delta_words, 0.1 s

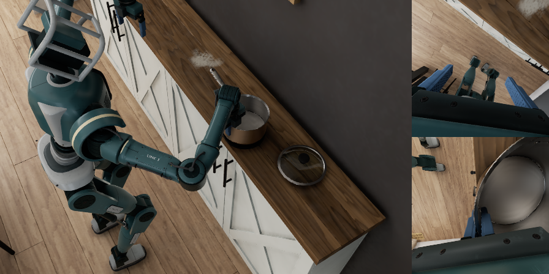R 83 1292 987, 5 100 5, 76 -7 65, 6. L -291 1122 1366, 0 100 0, 77 0 -63, 110. Camera 2298, 0 80 60, 100 0 0

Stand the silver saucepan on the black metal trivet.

R up 1 away 1 tipaway 1 close 6 L left 1
